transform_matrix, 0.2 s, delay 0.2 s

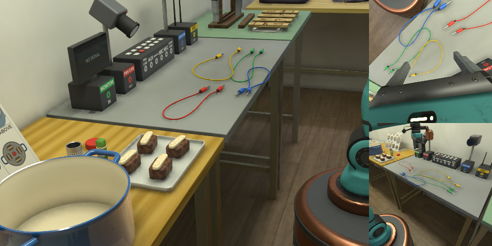R 529 204 1098, 0 0 -100, 0 100 0, 110. Camera -570 1464 1439, 67 -62 -41, -70 -71 -6
matrix: -1.000 0.000 -0.001 0.529 0.000 1.000 -0.001 0.204 0.001 -0.001 -1.000 1.098; gripper: 0.110

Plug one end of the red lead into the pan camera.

matrix: -0.998 0.053 0.025 0.529 0.053 0.999 -0.005 0.207 -0.025 -0.003 -1.000 1.096; gripper: 0.064
